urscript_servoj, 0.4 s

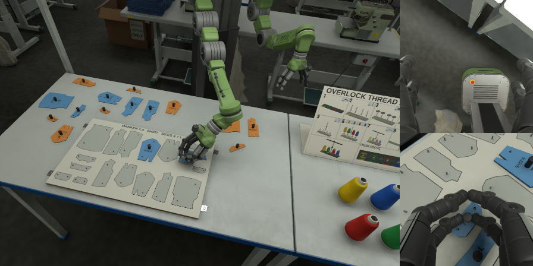R joints 8 59 0 26 106 88 -33, 715 -470 55, 12 -74 -66, -99 -15 -1, 0, tips 18 -4 146, 18 9 146, -18 13 146, -18 -11 146. L joints 0 -26 72 80 114 155 -156, 468 195 85, 18 0 -98, 0 -100 0, 126, tips 18 74 147, 18 -74 147, -18 -74 147, -18 74 147. Torso joints 691. Base. Camera 1244 -649 826, -61 27 -75, 34 94 6
servoj([0.1429, 1.0276, 0.0037, 0.4582, 1.8545, 1.5303, -0.5719]) # right
rq_move(255) # right
set_thumb([0.018, -0.004, 0.146]) # right
set_index([0.018, 0.009, 0.146]) # right
set_middle([-0.018, 0.013, 0.146]) # right
set_ring([-0.018, -0.011, 0.146]) # right
servoj([-0.0032, -0.4602, 1.2552, 1.3977, 1.9974, 2.6992, -2.7173]) # left
rq_move(0) # left
set_thumb([0.018, 0.074, 0.147]) # left
set_index([0.018, -0.074, 0.147]) # left
set_middle([-0.018, -0.074, 0.147]) # left
set_ring([-0.018, 0.074, 0.147]) # left
set_torso([0.691])
set_base([0.000, 0.000, 0.0000])

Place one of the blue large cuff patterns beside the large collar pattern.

servoj([0.1422, 1.0001, 0.0180, 0.4814, 1.8531, 1.5315, -0.5589]) # right
set_thumb([0.018, -0.002, 0.145]) # right
set_index([0.018, 0.006, 0.145]) # right
set_middle([-0.018, 0.009, 0.145]) # right
set_ring([-0.018, -0.007, 0.145]) # right
servoj([-0.0033, -0.4591, 1.2540, 1.3974, 1.9978, 2.6985, -2.7167]) # left
set_base([0.000, 0.000, 0.0004])
